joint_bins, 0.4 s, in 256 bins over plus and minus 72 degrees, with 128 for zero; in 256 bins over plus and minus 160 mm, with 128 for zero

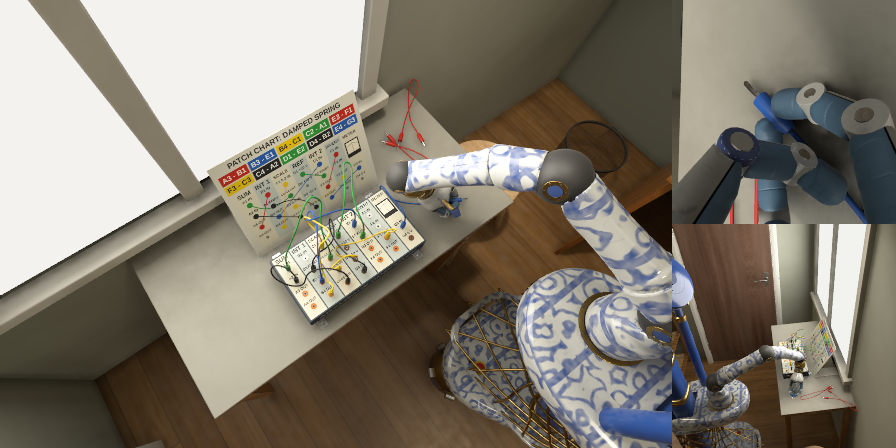R joints -9 63 20 74 -43 87 -21, 515 45 5, -30 -62 -73, 32 65 -69, 19, tips 0 28 102, 11 -6 141, -10 -6 141. Torso joints 458. Base. Camera 324 578 995, 30 -22 -93, -58 -82 1

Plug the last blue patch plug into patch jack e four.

128 128 128 128 128 128 128 37 128 128 128 122 130 123 135 128 122 128 128 128 128
